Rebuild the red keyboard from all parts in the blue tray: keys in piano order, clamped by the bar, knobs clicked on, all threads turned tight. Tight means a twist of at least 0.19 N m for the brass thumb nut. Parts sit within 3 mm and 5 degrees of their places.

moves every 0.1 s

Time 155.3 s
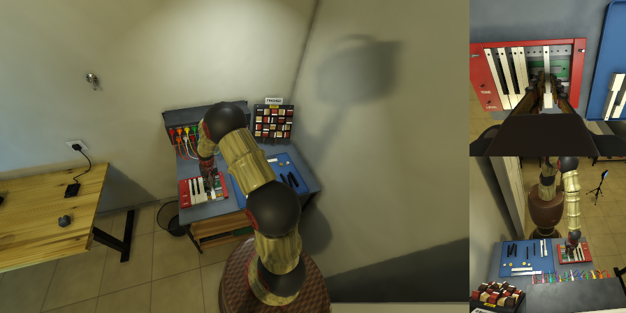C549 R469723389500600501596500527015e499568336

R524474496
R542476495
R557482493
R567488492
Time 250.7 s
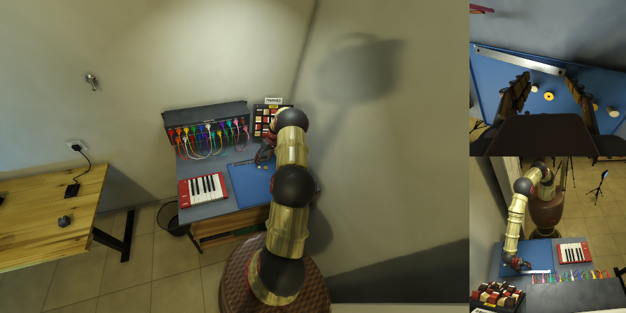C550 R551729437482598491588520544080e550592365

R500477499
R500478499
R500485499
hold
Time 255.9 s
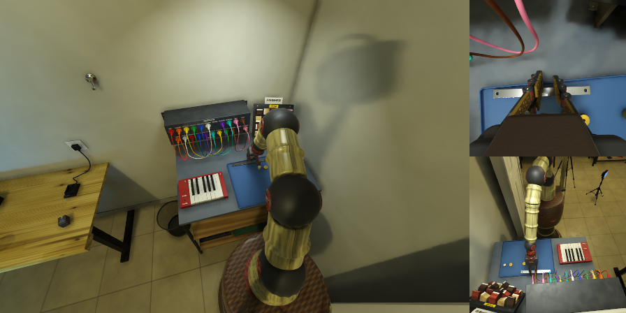C549 R532729444491590543598500520023e537583350

R501500494
R501497497
R500493498
R500485499
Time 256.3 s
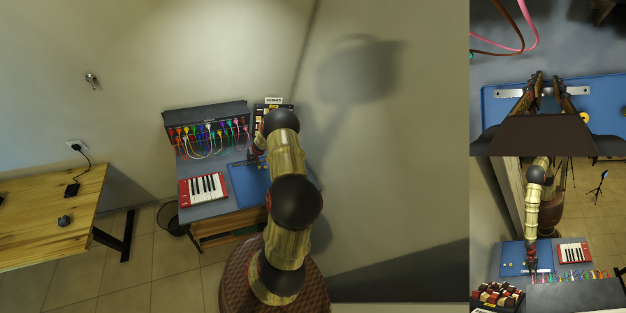C549 R532729443491590543598500521023e537582350

R500480499
R500484499
hold
R500499498
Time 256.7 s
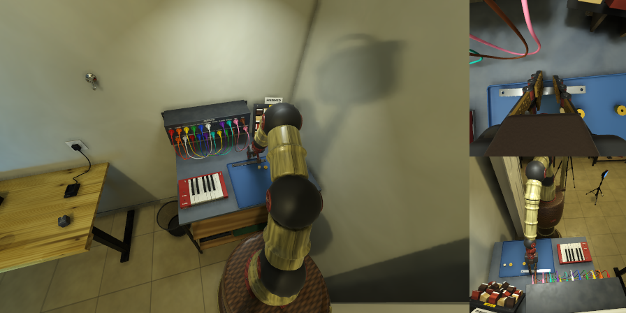C549 R532723443491590543598500521023e537577350

hold
hold
R500493498500501500500
R500488498499502500504
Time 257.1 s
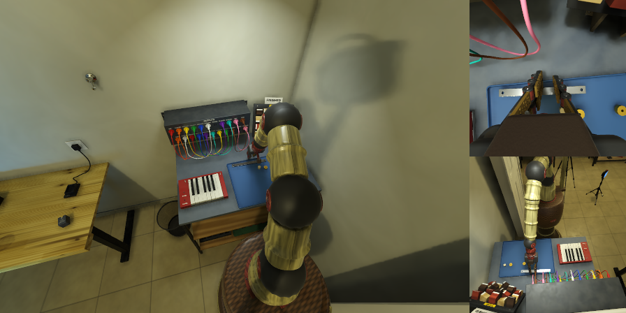C549 R532723443491590542598500521023e537577349

R501488498498506500500
R502493498497510500500
R503495498496513500500
R503495498496513500500
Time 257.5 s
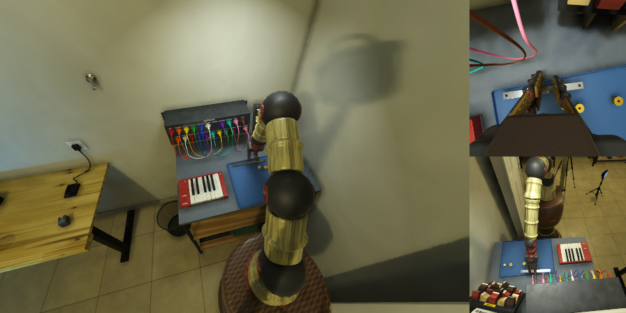C549 R532719443496592540600501509024e535570354

R503495497497513500500
R505493498496518500500
R509492497493525500500
R512493498491531501500
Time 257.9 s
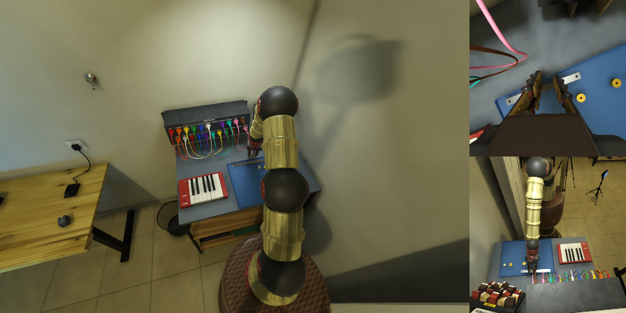C549 R534718442505594533599501484027e533569356

R513495497491535503500
R513497497491537504500
R514497496491538506500
R513499495491538507500
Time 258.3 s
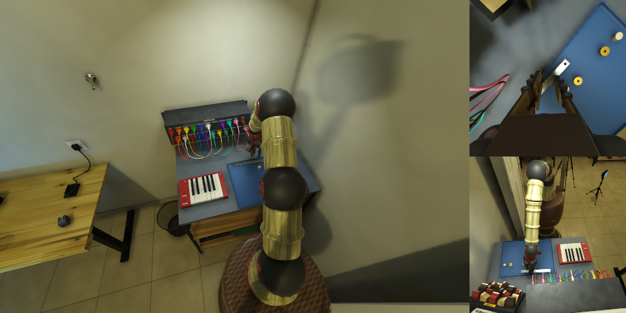C549 R540717441512598516579501439027e533572358

R513501495492538508500
R511503496494536508500
R509504497496534509500
R505506497497529508500
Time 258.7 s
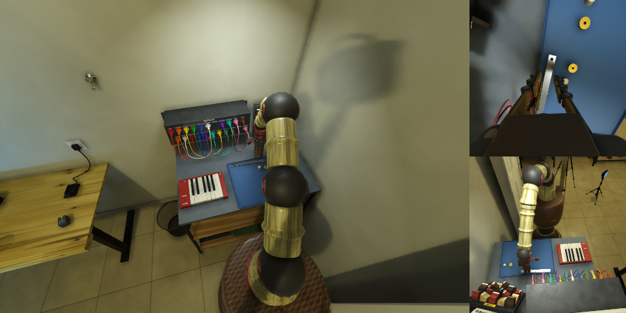C549 R544719440505600502540500408027e538577362

R503506498498520505500
R500505498499510503500
R499503498500504501500
hold
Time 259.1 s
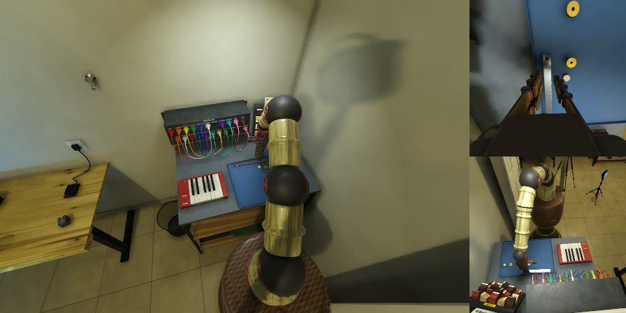C550 R545722440500600500521500402027e541580363

hold
R501504499
R501510499
R501518498
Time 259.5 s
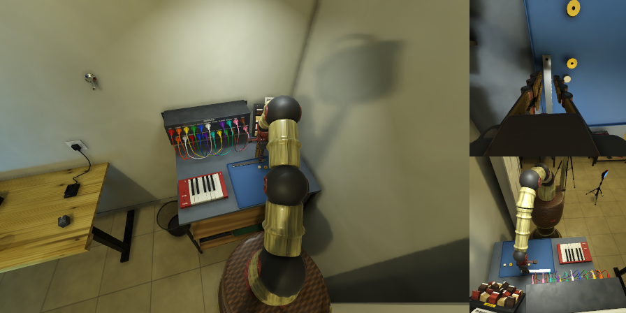C549 R545724440500600500521500402027e541581364

R500520499
R500518498
R500510499501500500489
R500504499
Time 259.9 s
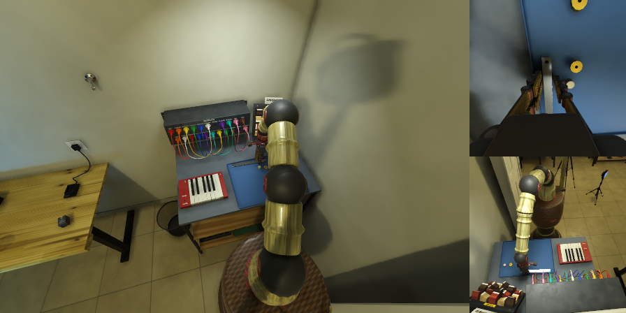C550 R545732440500600500521500402027e541586366

R500501498
hold
hold
hold
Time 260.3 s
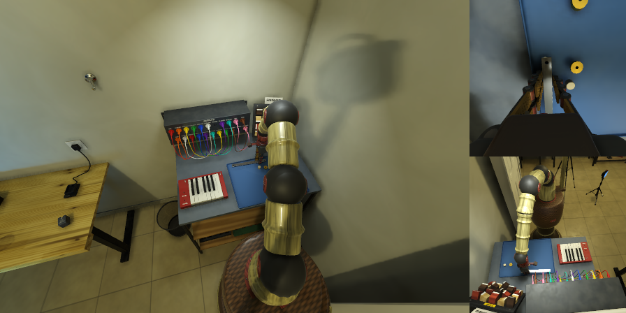C549 R545732440500600500521500402022e541586367

hold
hold
R500498499500500500494
hold
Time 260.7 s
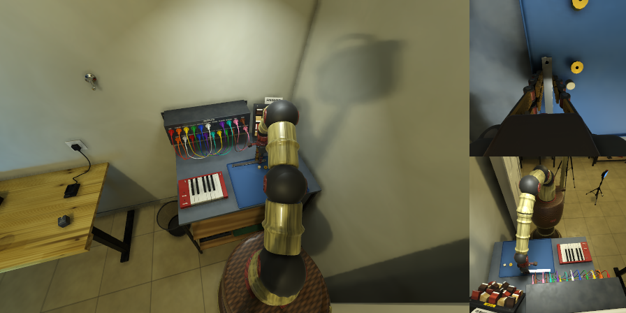C549 R545732440500600500521500402020e541586367

hold
R500493499
R499487498
R493478496
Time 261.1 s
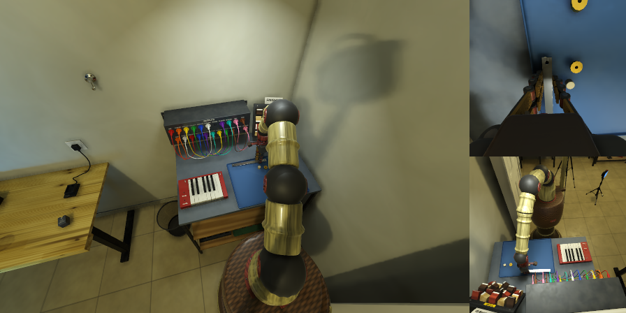C550 R545731440500600500521500402020e541585366

R484473491500499500500
R469470485
R457474479
R448478475500499500500
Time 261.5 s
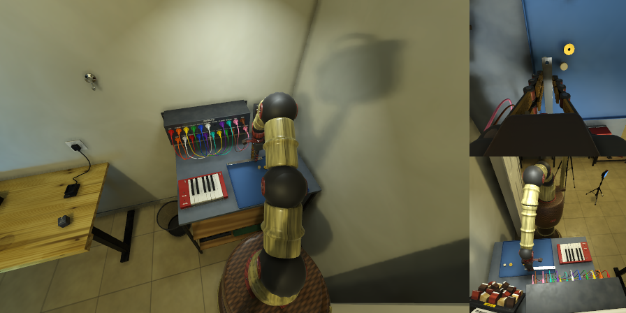C549 R534721435500600501522501402020e534575360

R444482473499498500500
R443485473
R443487473499499501500
R443488473500499501500
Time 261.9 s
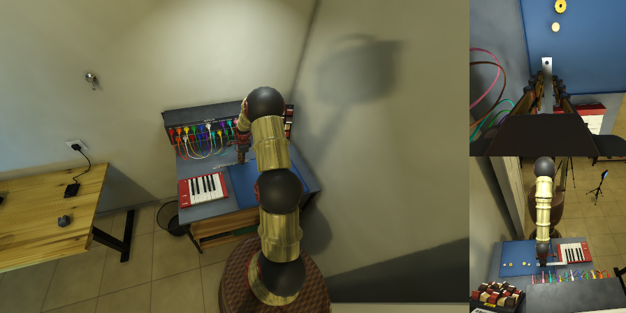C549 R513715425501600501524500403020e523568353

R442488472500498501500
R442490472
R442492472499499501500
R445496474499499501500
